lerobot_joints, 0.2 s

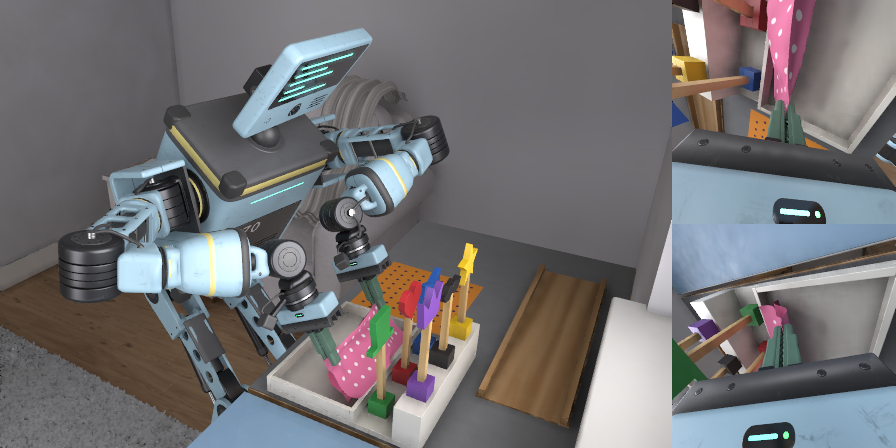R joints 138 56 -107 123 -109 65 -28, 529 -219 89, 45 13 -88, -87 -16 -47, 2. L joints 140 7 -106 109 75 -80 24, 489 -19 89, 47 5 -88, -87 -15 -48, 2. Torso joints 317. Base. Camera 1097 -894 774, -58 70 -42, 77 64 1
{"right_j1.pos": 137.6, "right_j2.pos": 56.0, "right_j3.pos": -106.9, "right_j4.pos": 123.5, "right_j5.pos": -109.2, "right_j6.pos": 64.7, "right_j7.pos": -28.2, "right_grip.pos": 2, "left_j1.pos": 140.5, "left_j2.pos": 7.1, "left_j3.pos": -106.3, "left_j4.pos": 109.0, "left_j5.pos": 74.6, "left_j6.pos": -80.2, "left_j7.pos": 23.5, "left_grip.pos": 2, "t1.pos": 317.4, "forward.pos": 0.0, "left.pos": 0.0, "turn_left.pos": 0.0}

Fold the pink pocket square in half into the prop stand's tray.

{"right_j1.pos": 135.6, "right_j2.pos": 57.5, "right_j3.pos": -108.5, "right_j4.pos": 126.8, "right_j5.pos": -112.0, "right_j6.pos": 64.8, "right_j7.pos": -26.0, "right_grip.pos": 0, "left_j1.pos": 138.4, "left_j2.pos": 5.9, "left_j3.pos": -107.6, "left_j4.pos": 111.3, "left_j5.pos": 73.3, "left_j6.pos": -79.5, "left_j7.pos": 27.5, "left_grip.pos": 2, "t1.pos": 317.2, "forward.pos": 0.0, "left.pos": 0.1, "turn_left.pos": 0.0}
